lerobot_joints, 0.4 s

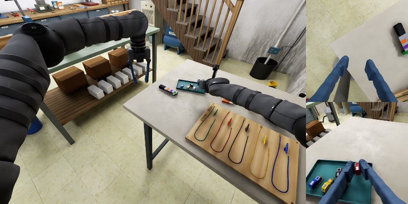R joints 75 29 -91 67 37 -38 -103, 850 -189 44, 86 11 -50, 12 -99 -1, 10. L joints 106 19 -111 58 145 -104 -94, 668 159 153, -3 -1 -100, 32 -95 0, 40. Camera 101 12 551, 71 11 -69, 15 -99 0
{"right_j1.pos": 75.0, "right_j2.pos": 29.3, "right_j3.pos": -91.3, "right_j4.pos": 66.5, "right_j5.pos": 36.6, "right_j6.pos": -38.5, "right_j7.pos": -103.2, "right_grip.pos": 8, "left_j1.pos": 105.6, "left_j2.pos": 18.5, "left_j3.pos": -111.2, "left_j4.pos": 57.5, "left_j5.pos": 145.0, "left_j6.pos": -103.7, "left_j7.pos": -93.8, "left_grip.pos": 33}

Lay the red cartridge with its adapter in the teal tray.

{"right_j1.pos": 73.1, "right_j2.pos": 28.6, "right_j3.pos": -90.7, "right_j4.pos": 64.9, "right_j5.pos": 33.4, "right_j6.pos": -36.9, "right_j7.pos": -101.7, "right_grip.pos": 0, "left_j1.pos": 105.6, "left_j2.pos": 18.5, "left_j3.pos": -111.2, "left_j4.pos": 57.5, "left_j5.pos": 145.0, "left_j6.pos": -103.6, "left_j7.pos": -93.8, "left_grip.pos": 33}
